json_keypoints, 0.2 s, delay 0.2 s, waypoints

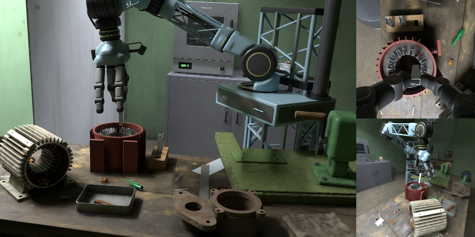R 662 60 234, -16 3 -99, 62 78 -8, 11, tips 0 -18 175, 30 101 174, 0 16 177, -30 100 174. Camera 1069 1130 505, -48 -83 -28, -87 49 5
{"arm": {"points": [681.9, 56.9, 352.0, 652.7, 48.3, 234.9, 672.0, 72.6, 232.5], "thumb": [0.0, -18.4, 175.2], "index": [30.3, 100.6, 174.2], "middle": [0.0, 16.0, 177.1], "ring": [-30.3, 100.0, 174.3]}}

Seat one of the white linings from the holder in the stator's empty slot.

{"arm": {"points": [712.9, 24.9, 342.1, 688.9, 34.7, 224.5, 707.9, 40.8, 222.8], "thumb": [0.0, -11.8, 172.8], "index": [30.3, 96.6, 175.5], "middle": [0.0, 5.0, 172.8], "ring": [-30.3, 94.4, 176.8]}}
